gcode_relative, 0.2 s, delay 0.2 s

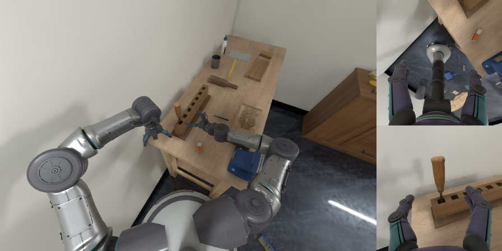R 444 -161 227, 83 48 -27, 50 -86 0, 75, tips 0 -44 96, 8 43 97, -8 42 97. L 326 14 316, 0 0 -100, 0 -100 0, 83, tips 0 50 96, 8 -49 97, -8 -49 97. Camera 47 -21 802, 52 -16 -84, -29 -96 0

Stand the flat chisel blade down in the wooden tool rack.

T1 G91 G1 X0.0 Y0.0 Z0.0 A0.0 B0.0 C0.0 S75.3
